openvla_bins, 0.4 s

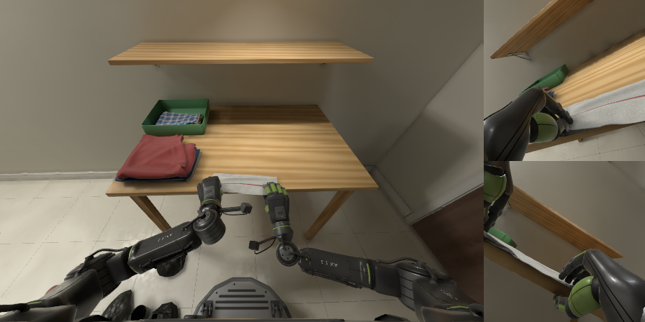R 94 121 635, -16 -31 94, 1 -95 -31, 26, tips 15 27 124, 21 67 125, 4 68 125, -13 68 122, -27 70 109. L -91 106 620, 1 22 97, 25 94 -22, 0, tips 12 -56 120, 22 -55 127, 3 -45 124, -13 -47 122, -28 -49 110. Base. Head 0 46. Camera 535, 0 -70 -72

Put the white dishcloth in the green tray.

128 129 126 128 128 128 63 128 128 128 128 128 128 128 127 128 129 127 128 128 128 128 128 128 128 128 128 128 0 128 128 128 128 128 128 128 128 128 128 128 128 128 128 128 128 128 128 128 128
